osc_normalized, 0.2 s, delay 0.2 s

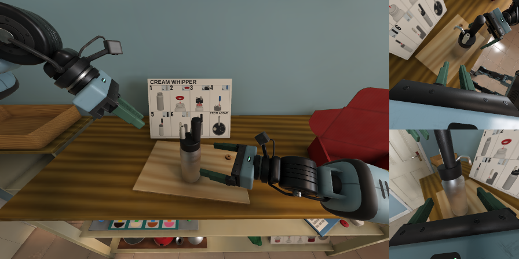R 459 -52 151, 43 87 -23, 90 -44 0, 104. L 477 145 280, 21 -50 -84, -92 -38 0, 25. Base. Head 0 38. Camera 200 0 464, 79 0 -62, 0 -100 0

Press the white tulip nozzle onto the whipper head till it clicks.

[-0.029, -0.057, 0.019, -0.047, 0.034, -0.002, -0.89, -0.002, 0.006, 0.000, 0.005, 0.000, 0.007, 0.54, 0.000, 0.000, 0.000, 0.000, 0.000]
